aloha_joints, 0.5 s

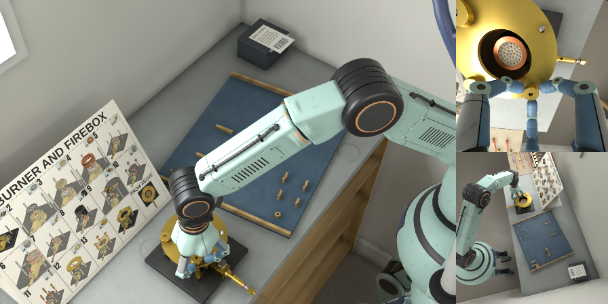R joints -50 44 77 -5 55 -106, 378 466 101, 0 1 -100, -93 36 1, 28, tips 0 -22 133, 19 11 133, -19 11 133. Torso joints 308. Base. Camera -48 901 1229, 39 -49 -78, -79 -61 0
[-0.877, 0.773, 1.348, -0.079, 0.958, -1.853, 0.20, 0.000, -0.022, 0.133, 0.019, 0.011, 0.133, -0.019, 0.011, 0.133, 0.308, 0.000, 0.000, 0.000]

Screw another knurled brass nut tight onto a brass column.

[-0.878, 0.775, 1.346, -0.081, 0.960, -2.887, 0.13, 0.000, -0.017, 0.133, 0.014, 0.008, 0.133, -0.014, 0.008, 0.133, 0.308, 0.000, 0.000, 0.000]
